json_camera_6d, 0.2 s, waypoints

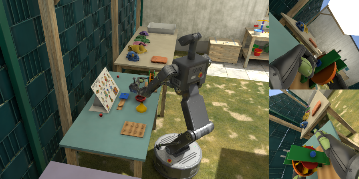R 233 -124 2458, -95 -17 28, 31 -21 93, 30, tips 56 103 75, 26 143 97, 4 153 102, -18 145 97, -40 123 85. L 126 -120 2462, 94 -19 28, 33 54 -77, 0, tips 21 -44 80, 17 -48 124, 6 -44 74, -10 -40 66, -23 -39 60. Base. Camera 1282, 2 -85 -52
{"right": {"position": [0.233, -0.124, 2.458], "rotation": [0.102, -0.963, -0.248, 0.308, -0.206, 0.929], "gripper": 0.030, "thumb": [0.056, 0.103, 0.075], "index": [0.026, 0.143, 0.097], "middle": [0.004, 0.153, 0.102], "ring": [-0.018, 0.145, 0.097], "little": [-0.040, 0.123, 0.085]}, "left": {"position": [0.126, -0.120, 2.462], "rotation": [0.007, -0.819, -0.574, 0.333, 0.543, -0.771], "gripper": 0.000, "thumb": [0.021, -0.044, 0.080], "index": [0.017, -0.048, 0.124], "middle": [0.006, -0.044, 0.074], "ring": [-0.010, -0.040, 0.066], "little": [-0.023, -0.039, 0.060]}, "base": [0.000, 0.000, 0.000]}

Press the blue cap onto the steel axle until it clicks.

{"right": {"position": [0.214, -0.133, 2.465], "rotation": [0.092, -0.905, -0.416, 0.474, -0.328, 0.818], "gripper": 0.030, "thumb": [0.056, 0.103, 0.075], "index": [0.027, 0.143, 0.097], "middle": [0.004, 0.153, 0.102], "ring": [-0.018, 0.144, 0.098], "little": [-0.040, 0.123, 0.085]}, "left": {"position": [0.125, -0.119, 2.462], "rotation": [0.007, -0.819, -0.574, 0.333, 0.543, -0.771], "gripper": 0.000, "thumb": [0.021, -0.044, 0.080], "index": [0.017, -0.048, 0.125], "middle": [0.006, -0.043, 0.074], "ring": [-0.010, -0.041, 0.067], "little": [-0.022, -0.039, 0.060]}, "base": [0.000, 0.000, 0.000]}
